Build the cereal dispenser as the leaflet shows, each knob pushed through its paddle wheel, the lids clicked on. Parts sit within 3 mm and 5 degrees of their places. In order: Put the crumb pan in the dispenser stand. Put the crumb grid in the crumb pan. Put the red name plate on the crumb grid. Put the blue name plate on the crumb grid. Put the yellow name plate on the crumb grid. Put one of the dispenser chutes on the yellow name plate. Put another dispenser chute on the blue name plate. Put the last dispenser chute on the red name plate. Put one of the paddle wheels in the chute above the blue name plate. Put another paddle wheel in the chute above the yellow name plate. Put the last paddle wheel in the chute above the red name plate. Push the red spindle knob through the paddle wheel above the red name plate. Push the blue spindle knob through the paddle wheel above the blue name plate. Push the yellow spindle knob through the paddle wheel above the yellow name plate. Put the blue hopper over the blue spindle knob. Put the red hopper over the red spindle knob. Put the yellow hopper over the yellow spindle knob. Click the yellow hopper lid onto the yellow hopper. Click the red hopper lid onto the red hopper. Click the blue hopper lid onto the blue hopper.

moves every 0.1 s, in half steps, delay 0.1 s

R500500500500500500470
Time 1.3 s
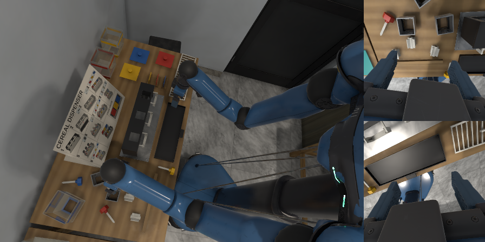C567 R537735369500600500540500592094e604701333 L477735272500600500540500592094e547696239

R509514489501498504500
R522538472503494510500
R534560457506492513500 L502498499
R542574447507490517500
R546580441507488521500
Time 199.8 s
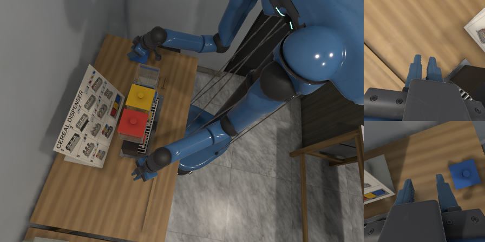C567 R478744436450582528546498589042e586704433 L491762278455587478456500590013e589704326

R526606581502566502500
R527608577501566504500
R527606573501564504500
R525594562501556504500
R519574547501544504500
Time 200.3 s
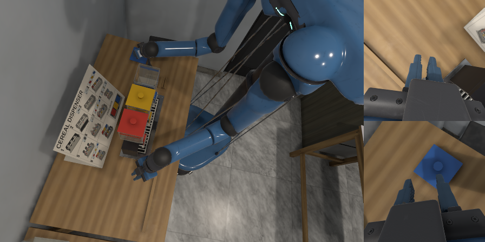C567 R485773458474580553589499546042e576704432 L491762278455587478456500590013e589704326

R514544528502528502500
R506516511
hold
hold
hold
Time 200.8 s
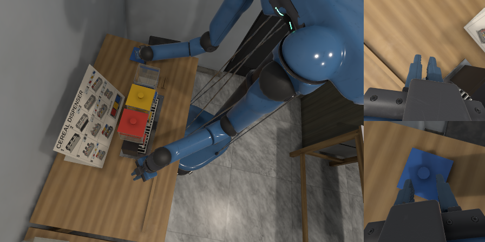C567 R487781463482579558596500530042e572703432 L491762278456587478456500590013e589704326

hold
hold
R498502498
hold
hold
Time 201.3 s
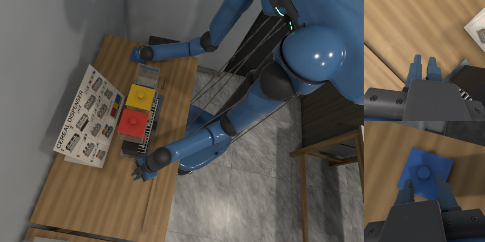C567 R487782463482579558595500530042e571703432 L491762278456587478456500590013e589704326

R500500502
R498512514
R494524523502500502500
R494526523
R495524519
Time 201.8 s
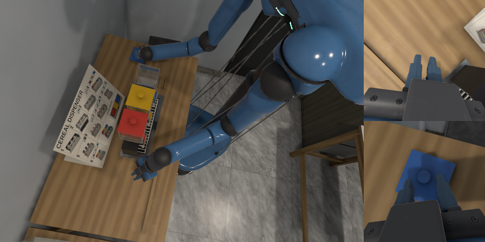C567 R486786467481579559595501530042e569703433 L491762278455587478456500590013e589704326

R494522515
R496520514
R499510510
hold
hold
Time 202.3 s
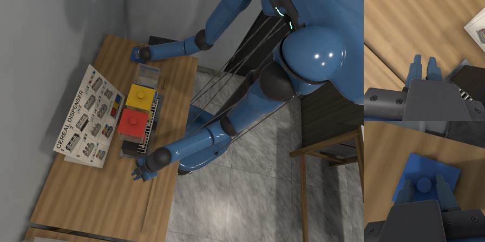C567 R485790470481579559595501530042e565702433 L491762278456587478456500590013e589704326

hold
hold
R500500500500500500460
R500500500500500500460
R500500500500500500460
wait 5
R500500500500500500462
hold
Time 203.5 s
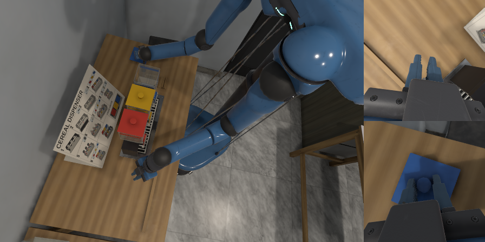C567 R485790470481579559595501530025e565702433 L491762278455587478456500590013e589704326

R500494500
R501464496500496500500
R501430490500492500500
R504406474500478500500
R504390458502464500500
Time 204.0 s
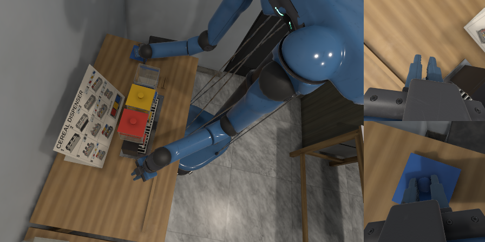C567 R485779468478579557594501535024e575704433 L491762278456587478456500590013e589704326

R505382450502456500500
R506380448500454500500
R506382446500454500500
R504384444502452500500
R505384440502450500500
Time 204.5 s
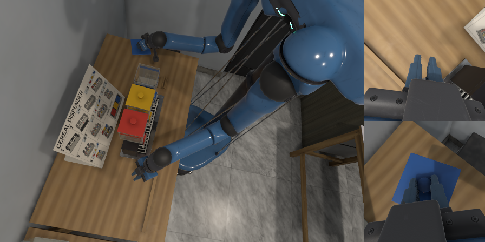C567 R487747454456579543571501570024e594703434 L491762278455587478456500590013e589704326

R506386434500450498500
R505390426500448500500
R506394418500446500500
R505398412500444500500
R506406404500442500500
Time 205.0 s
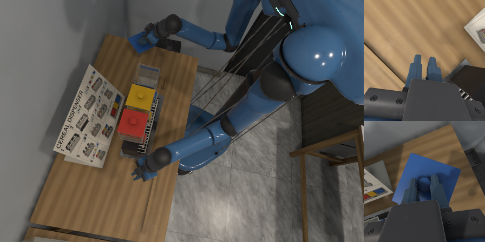C567 R489719436442579521534500594024e596703435 L491762278455587478456500590013e589704326

R508422392500444500500
R510436380500446500500
R517460373500454500500
R523480372498462500500
R525496386498468498500
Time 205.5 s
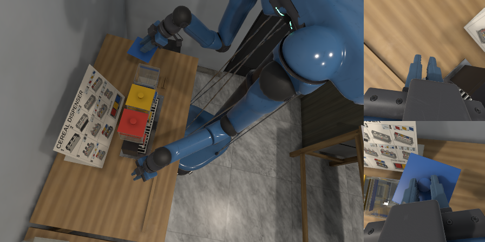C567 R492700406439579492485499599024e586704434 L491762278456587478456500590013e589704326

R524508407498476498500
R515526438498486500500
R509536469498492500500
R504526488
hold
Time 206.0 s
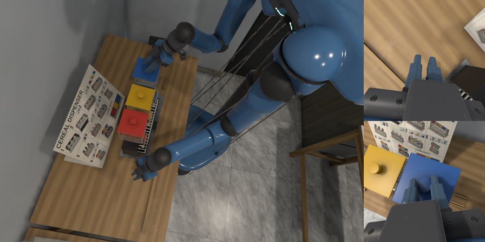C567 R497704385442579480467500594024e585704435 L491762278456587478456500590013e589704326

hold
hold
hold
hold
R500498498
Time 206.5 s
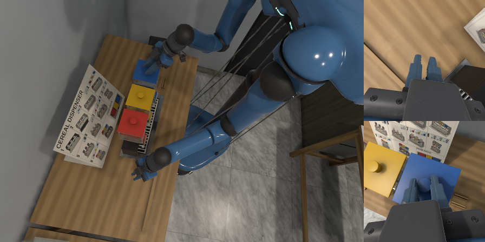C567 R497705384442579479467500594024e585704435 L491762278456587478456500590013e589704326

hold
R500498500
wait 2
R502506498502500502500
R505512497501500504500
R504514499499500504500
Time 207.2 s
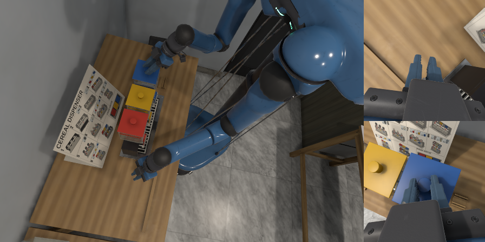C567 R497706384441578480467499594024e586704436 L491762278456587478456500590013e589704326

R504516501
R502516500
R500514500
R500508500
hold
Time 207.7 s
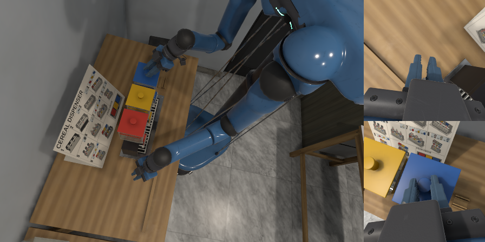C567 R498710384440578479467499594024e589704438 L491762278455587478456500590013e589704326

R500502500
hold
R500504500
R500510500
R500518500
R502524502
